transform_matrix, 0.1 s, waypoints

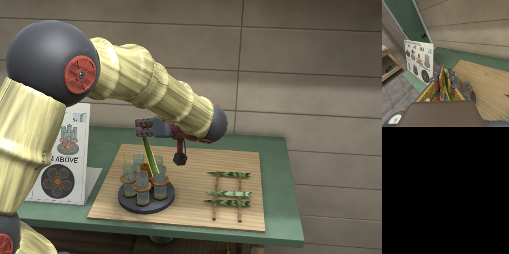R 493 -231 1127, 83 35 -43, 29 -93 -21, 7. Camera -454 -66 1665, 83 -26 -49, -29 -96 1
matrix: 0.475 0.286 0.832 0.493 -0.053 -0.935 0.352 -0.231 0.878 -0.211 -0.429 1.127; gripper: 0.007

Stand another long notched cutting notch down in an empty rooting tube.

matrix: 0.472 0.272 0.838 0.518 -0.070 -0.937 0.343 -0.209 0.879 -0.221 -0.424 1.124; gripper: 0.000
